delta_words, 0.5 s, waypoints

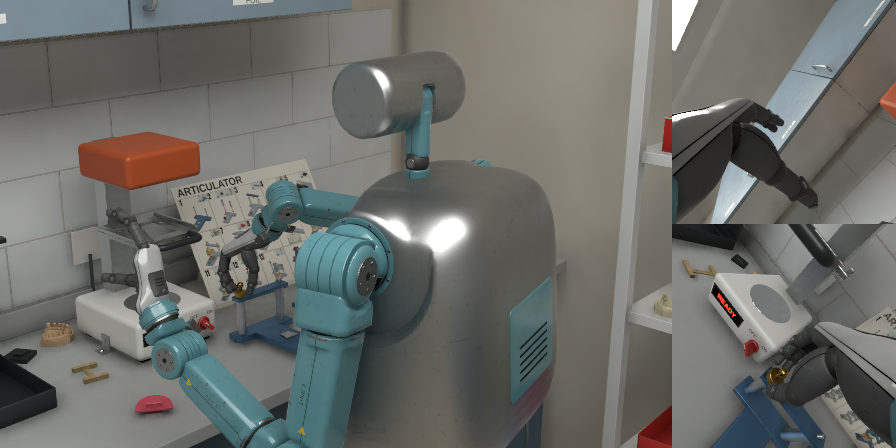R -206 712 1866, 0 100 0, -87 0 49, 28, tips 15 26 124, 25 68 125, 7 69 126. L -376 499 1504, -80 -23 56, -24 97 5, 96, tips 15 12 123, 21 -106 124, 4 -106 125. Base. Camera 1735, 0 29 96, 100 1 0

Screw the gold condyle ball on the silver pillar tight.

R right 1 away 1 ccw 51 open 2t500499500i499501500m500501499 L right 0 B500500500
